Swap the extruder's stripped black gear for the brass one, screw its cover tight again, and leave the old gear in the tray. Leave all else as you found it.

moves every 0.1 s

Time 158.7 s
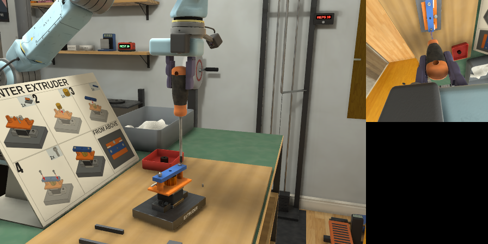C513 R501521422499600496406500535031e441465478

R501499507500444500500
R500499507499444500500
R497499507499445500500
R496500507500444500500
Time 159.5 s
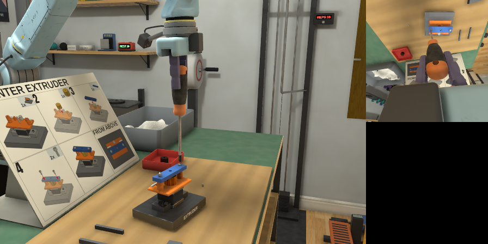C513 R498521427504600499476500403031e430456473

R493500500499449500500
R493500499500449500500
R494500498500451500500
R494499496500452499500
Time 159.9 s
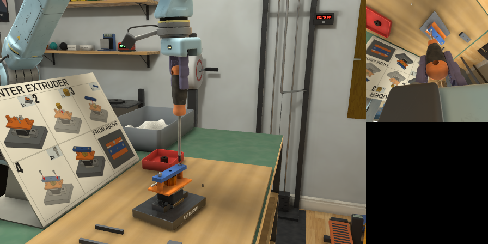C513 R496521427504600501551499414031e425455469

R494499496500451499500
R495500494500451500500
R497500494500452500500
R499500495500467499500
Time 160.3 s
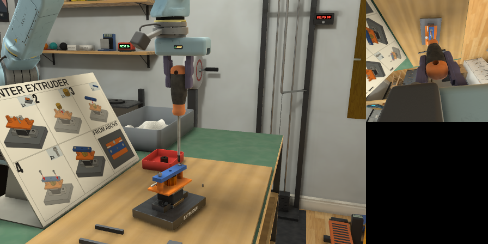C513 R494521424502600504596499472031e423457463

R499500498500487499500
R500500500500497500500
hold
hold
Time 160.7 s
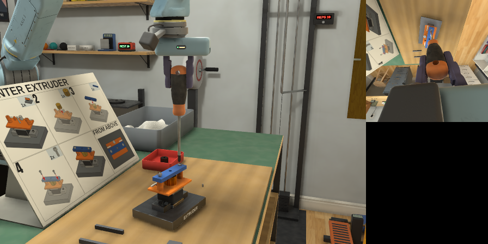C513 R494521424502600504599499484031e423458462

R500503500
R501507500
R502507501500515500500
R503504504500535500500
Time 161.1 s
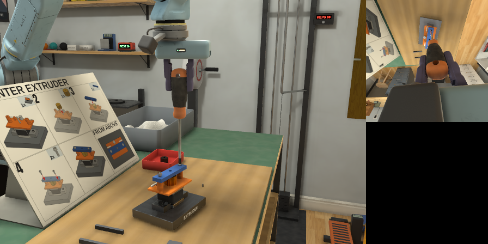C513 R494522424502600504597499475031e423458463

R504503506500545501500
R505503505500548501500
R505503504500549500500
R505503503500549500500
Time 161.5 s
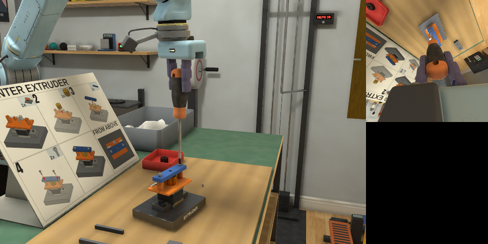C513 R495522426504600502563499423031e425456468

R506503503500550501500
R507503502501552501500
R507503500501552501500
R507503499501553500500
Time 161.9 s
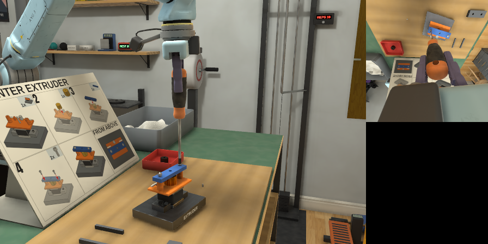C513 R498522427504600498482499402031e430456473

R507504498501554501500
R506504497501554501500
R506504495501556500500
R504504494501556500500
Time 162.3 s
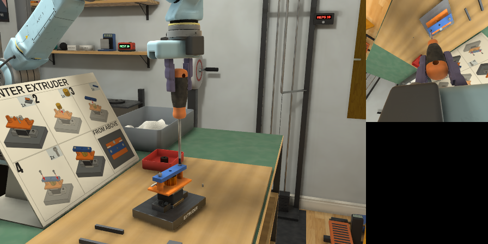C513 R501522425502600496415499447031e436460477

R503504493501557500500
R501504493501559500500
R500504493501559500500
R498504493501558500500
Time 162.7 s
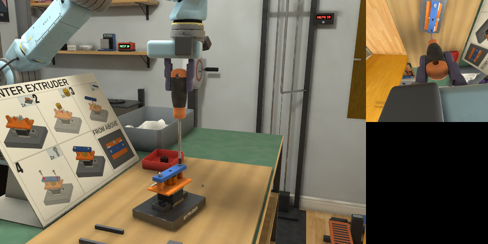C513 R501522422498600496405499531031e441465478

R496504494501559500500
R495504495501560500500
R495504497501558500500
R494504498501559500500
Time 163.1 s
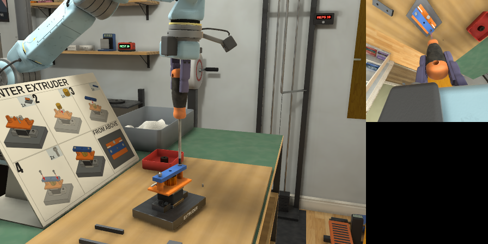C513 R498522419496600499466499594031e445469479

R493504500501558500500
R494503501500553500500
R497499502500531500500
R500496501500506500500
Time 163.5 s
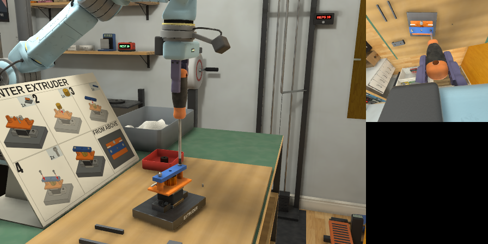C513 R496522419497600502535500594031e446469482

R504495499500475500500
R506497499500452499500
R507499500500443499500
R507499502500442500500
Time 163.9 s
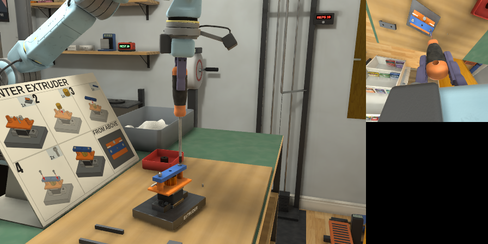C513 R498521419497600500476500597031e444468479

R507499504500442500500
R506500505500441499500
R505499506499441499500
R503499507499442500500
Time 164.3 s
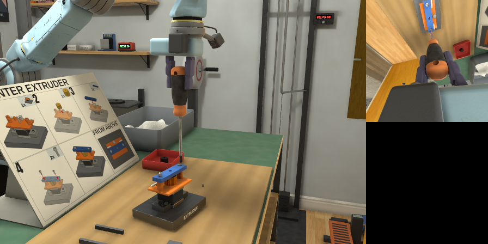C513 R501521421499600497409500542031e441465478

R501499508500443500500
R500500508500445500500
R498500507499444500500
R497500507499444500500
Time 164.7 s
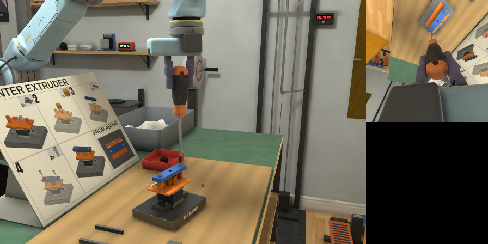C513 R501521425501600496410499457031e437460477

R495499505500446499500
R494499504500447499500
R493499503499447500500
R493500503499447500500
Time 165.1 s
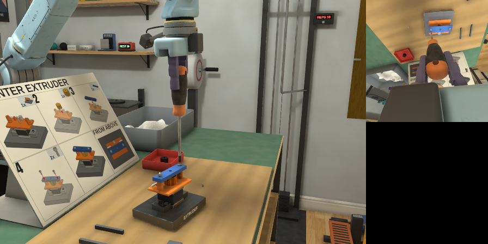C513 R499521427504600498470499405031e430456474

R493500501500448500500
R493500499500450500500
R494499497500450499500
R494499496500451499500
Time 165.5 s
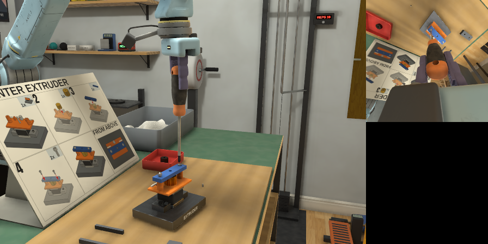C513 R496521426504600501547499412031e425455469

R494500496500451500500
R496500495500451500500
R497500494500452499500
R497500494500461499500
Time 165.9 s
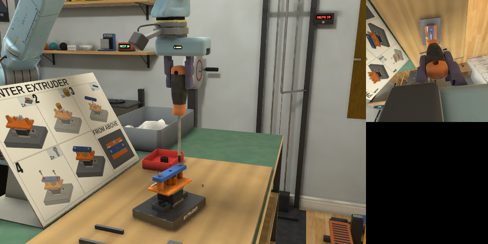C513 R494521424502600504594499466031e423457464

R498500497500480500500
R500500500500494500500
hold
hold
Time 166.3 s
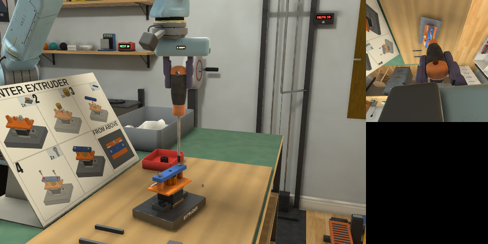C513 R493521424502600504599499484031e423458462

R501500500
R502501500
R502504500
R501507500500503500500
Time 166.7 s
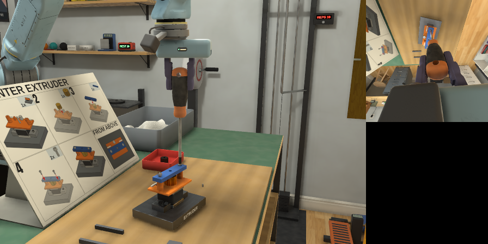C513 R494522424502600504599499483031e423459462

R501505502500521500500
R502503505500540500500
R504503506500548501500
R505503505500549501500
